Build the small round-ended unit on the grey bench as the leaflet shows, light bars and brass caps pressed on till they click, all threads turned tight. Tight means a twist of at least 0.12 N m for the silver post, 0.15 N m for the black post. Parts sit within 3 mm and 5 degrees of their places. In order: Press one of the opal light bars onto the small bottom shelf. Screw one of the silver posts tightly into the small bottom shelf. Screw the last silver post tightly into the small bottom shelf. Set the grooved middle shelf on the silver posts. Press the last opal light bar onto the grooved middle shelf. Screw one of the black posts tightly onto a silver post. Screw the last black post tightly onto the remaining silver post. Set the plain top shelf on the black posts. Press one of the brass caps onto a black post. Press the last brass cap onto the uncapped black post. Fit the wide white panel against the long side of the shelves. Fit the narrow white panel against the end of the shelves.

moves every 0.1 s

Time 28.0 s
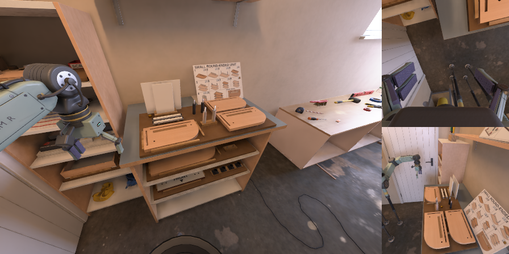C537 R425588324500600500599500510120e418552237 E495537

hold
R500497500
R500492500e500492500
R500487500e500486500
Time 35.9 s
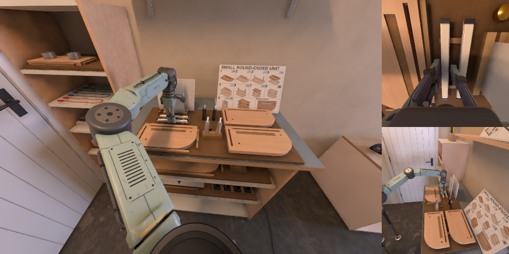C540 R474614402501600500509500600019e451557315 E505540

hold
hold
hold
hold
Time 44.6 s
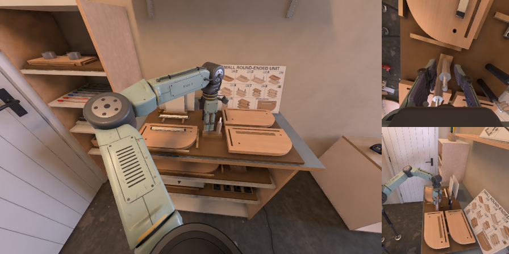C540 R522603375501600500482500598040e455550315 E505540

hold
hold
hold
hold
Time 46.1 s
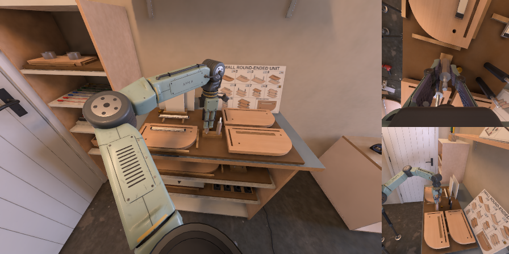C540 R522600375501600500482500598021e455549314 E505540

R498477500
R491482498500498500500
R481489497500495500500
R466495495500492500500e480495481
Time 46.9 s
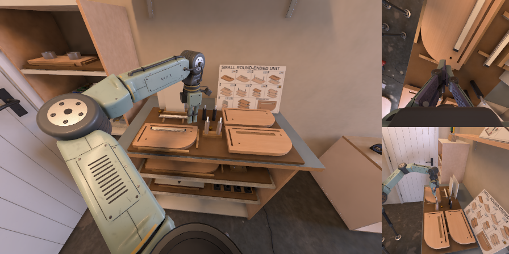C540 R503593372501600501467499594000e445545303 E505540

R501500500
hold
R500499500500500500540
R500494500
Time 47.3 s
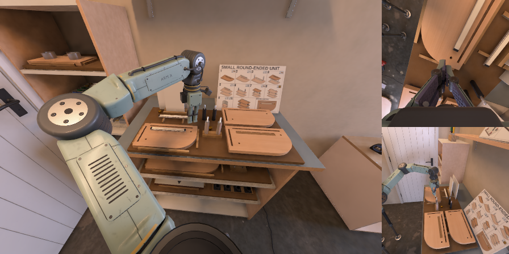C540 R503593372500600501467499594001e445545303 E505540

R500486500
R503482500
R507482501
R515488503
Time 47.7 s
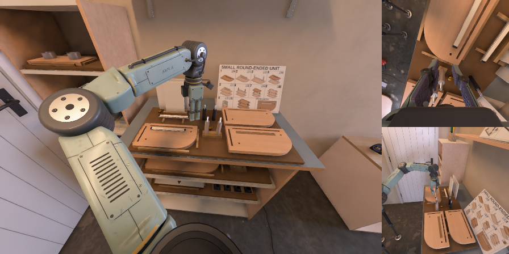C540 R505585372500600501467499594034e447543304 E505540

R523496503
R529502505e518497514
R532503506e521496515
R528502504499500500500
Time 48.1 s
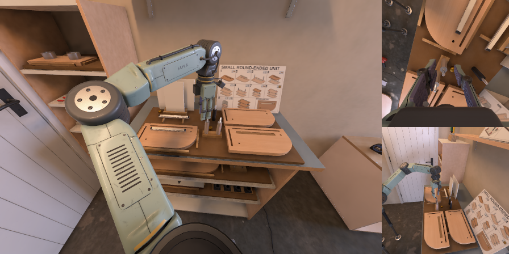C540 R516586374500600501467499595040e455542309 E505540

R521501503
R511501502
hold
hold
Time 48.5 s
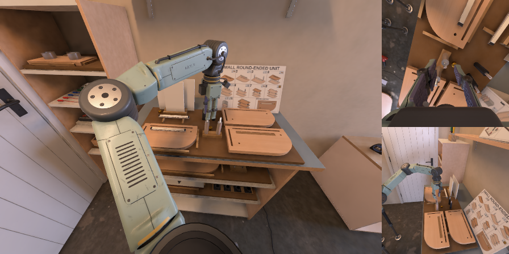C540 R522586375500600500467500594040e459542312 E505540

R500508499
R501518499
R500525500501500500500
R500528501
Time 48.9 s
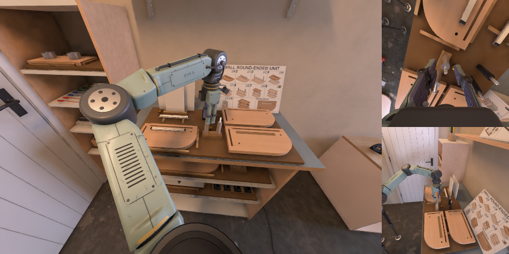C540 R522592375500600500467500594040e457545313 E505540

R500528500e495509502
R500526500e496508501
R500516500
R500508500
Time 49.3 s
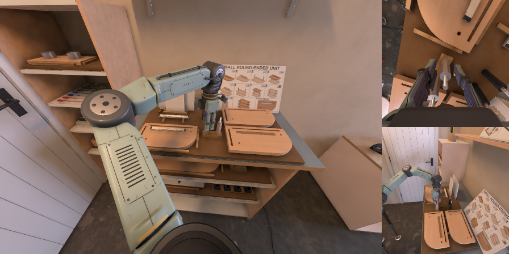C540 R522603375500600501467499594040e455548314 E505540

hold
hold
R500499500500500500460
hold
R500500500
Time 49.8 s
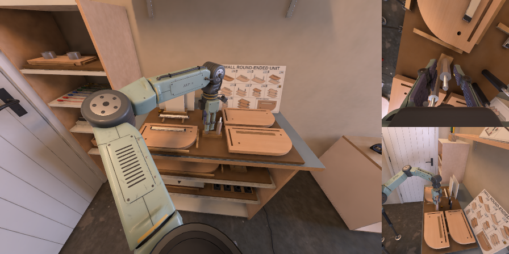C540 R522603375500600501467499594035e455548314 E505540

hold
hold
hold
hold
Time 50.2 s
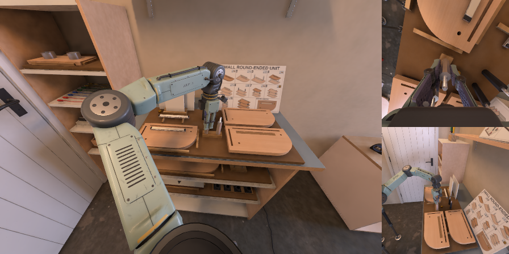C540 R522603375500600501467499594021e455548314 E505540

hold
hold
hold
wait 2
R500494500
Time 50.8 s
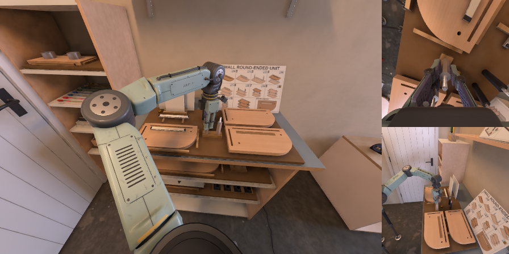C540 R522603375500600501467499594020e455548314 E505540

R500487500
R500480500
R498478499499500500500
R491481498499499500500
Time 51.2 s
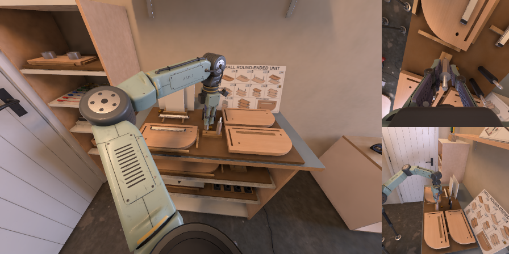C540 R521594375500600500467500594020e456546313 E505540

R481488497500497500500e490493489
R466495495500494500500e480495481
R454499493499491500500e473498476
R444500492499489500500e469501471
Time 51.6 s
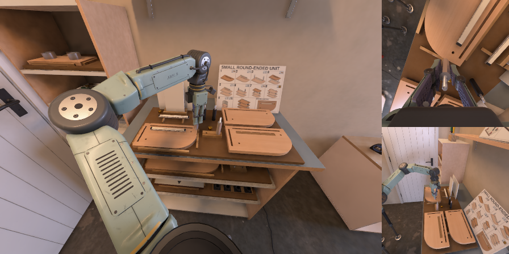C540 R508593372500600500459500591020e448544306 E505540

R439500491500489500500e469501467
R435501490500489500500e470502465
R437501490500489500500e475502467
R435501490499488501500
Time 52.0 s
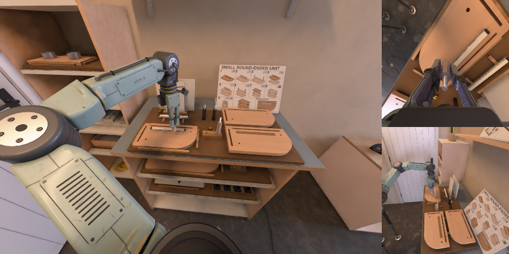C540 R478593368501600500443500582020e435545291 E505540

R438501491499488501500
R441502491500489501500e484504473
R444503491500489501500e487503476
R457506493500492500500e490504482
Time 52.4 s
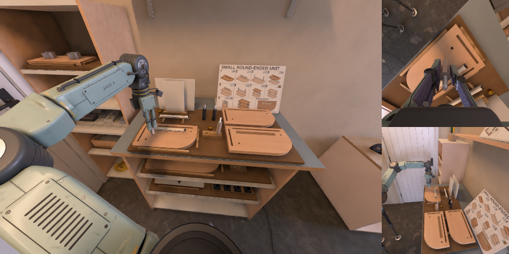C540 R453594364500600500430500571020e428547279 E505540

R472509496500494500500
R483509498
R489507498500498501500
R494503499
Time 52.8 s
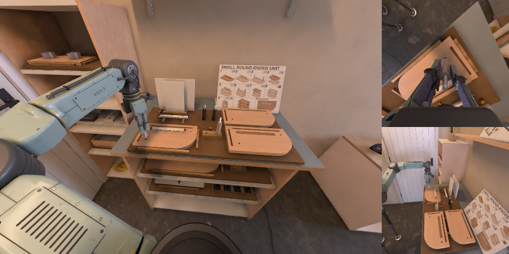C540 R446598362500600500427500568020e426549275 E505540

hold
hold
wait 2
R500500500500499500500
R501501500500495500500
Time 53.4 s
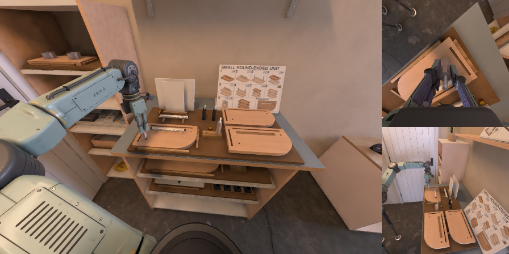C540 R446598362500600500427500568020e426549275 E505540

R501502500500491500500
R501503500500491500500
R500504500500493500500
R500504500500496500500
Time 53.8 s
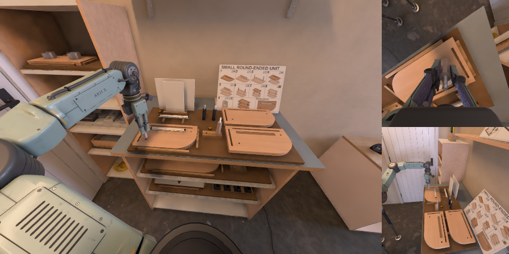C540 R446599363500600500419500559020e426549275 E505540

R500504500
R500504500
R500504500
R500504500
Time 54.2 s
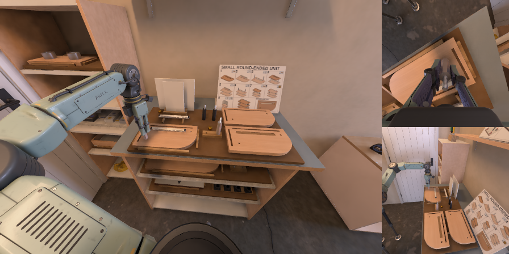C540 R446601363500600500418500558020e425550275 E505540

hold
hold
R500501500500524499500e498505500
R500501500500549499500
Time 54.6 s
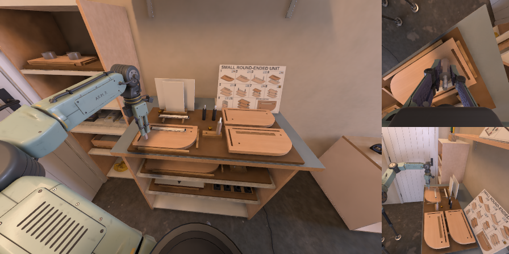C540 R446601363500600500426500567020e425551275 E505540

R500501500500560500500e495515503
R500501500500561500500
R500501500500559500500e496515503
R500501500500559500500
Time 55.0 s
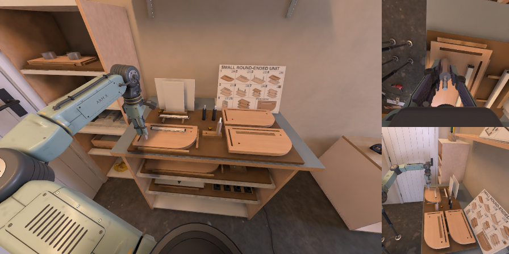C540 R446601362500600500506500600020e423558277 E505540

R500501500500559500500e497512501
R500501500500561500500
R500501500500561499500e499502499
R500501500500559499500e500496497
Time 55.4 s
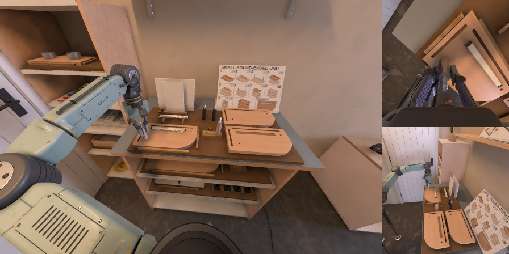C540 R446602362500600500581500559020e422561278 E505540

R500501500501559500500
R500501500501559500500e499502499
R500501500500560499500e501495498
R500501500500560500500
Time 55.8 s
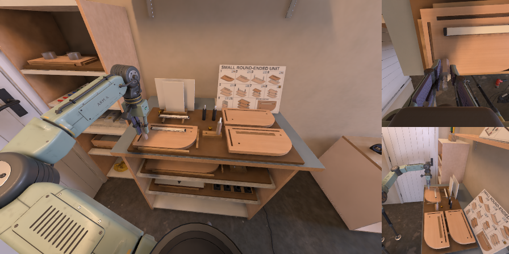C540 R446602362500600500599500486020e423560278 E505540

R500501500500560500500e499503499
R500501500500561499500e500498499
R500501500500559500500e500501500
R500501500500559500500e499504500
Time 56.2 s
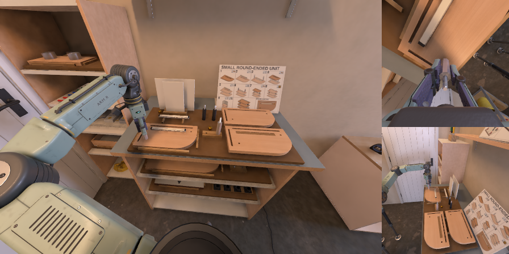C540 R446602362500600500552500415020e422561278 E505540

R500501500500560499500e500498499
R500501500500559500500e500500500
R500501500500560500500e499505501
R500501500500559500500e500498499
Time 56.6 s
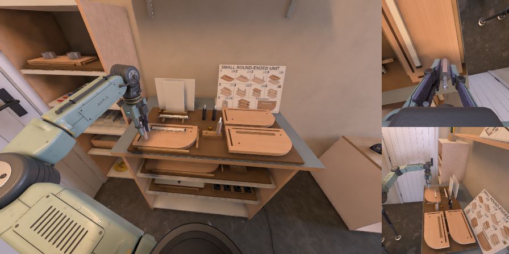C540 R446602362500600500457500410020e422561278 E505540

R500501500500560500500e500498499
R500501500500560499500e499506501
R500501500500561499500
R501501500500555500500e498512502
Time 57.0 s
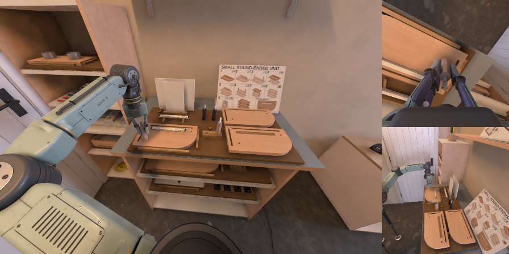C540 R446602362500600500403500476020e422563278 E505540

R501501500500536500500
hold
R500501500
hold
R500500500500500500500
hold
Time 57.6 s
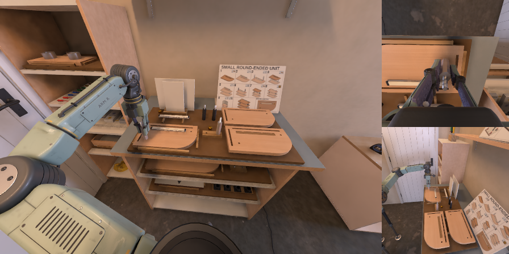C540 R446602362500600500400500508020e422565279 E505540

hold
hold
R501500500500475500511
R501501500500450500500e501492497
R501501500500440500500e502488497
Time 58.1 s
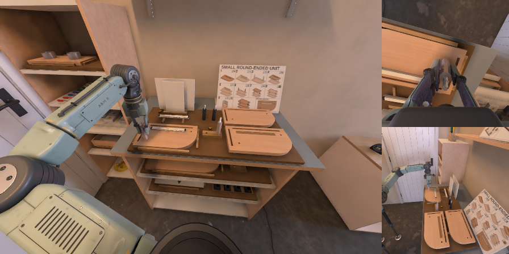C540 R446602362500600500401500484023e422563278 E505540

R500500500500439500500e502487496
R500500500500439500500
R500500500500439500500e502488495
R500500500500439500500e503486496
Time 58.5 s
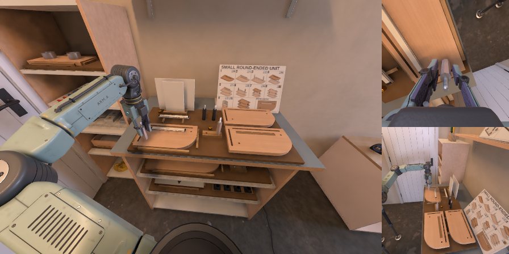C540 R446602362500600500461500408031e423558277 E505540

R500500500500439500500e504484496
R500500500500439500500
R500500500500440500500e505485496
R499500500500439500500e502493498
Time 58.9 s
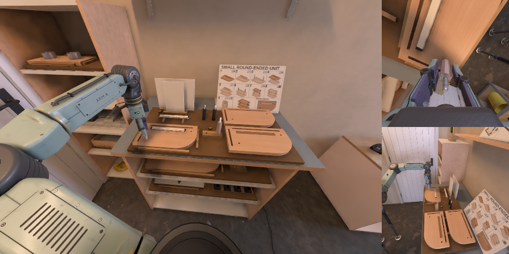C540 R446602362500600500548500412031e425552275 E505540

R500499500500440500500
R500500500500441499500
R500500500500439500500e500501500
R500500500500440500500
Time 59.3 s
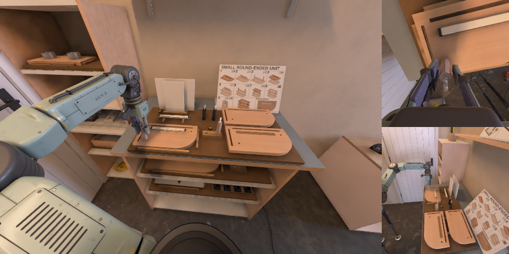C540 R446602362500600500596500470031e425551275 E505540

R500500500500439500500e499503501
R500500500499439500500
R500500500500441500500e499502501
R500500500500439500500
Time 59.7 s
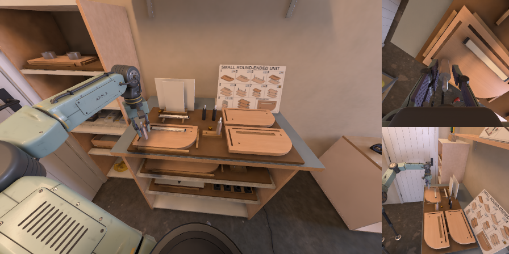C540 R446602363500600500576500565031e425551275 E505540

R500500500500440500500e500499499
R500500500500440500500e499504501
R500500500500439500500
R500501500500440500500e500500500
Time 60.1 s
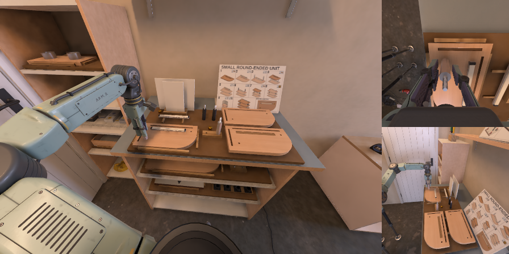C540 R446602362500600500508500600031e425552275 E505540

R500500500500447500469
R500500500500489500500
R499500500500534500500
R500500500500556500500
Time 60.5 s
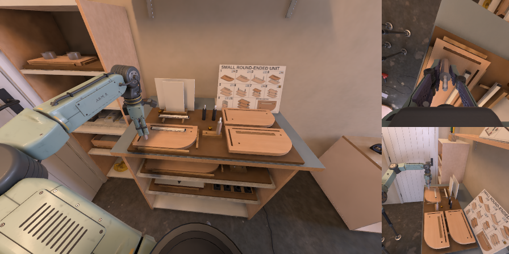C540 R446602362500600500479500598021e424554276 E505540

R500500500500560500500e496515503
R500500500500560499500
R500500500500561500500e497513503
R500500500500561500500e498510503
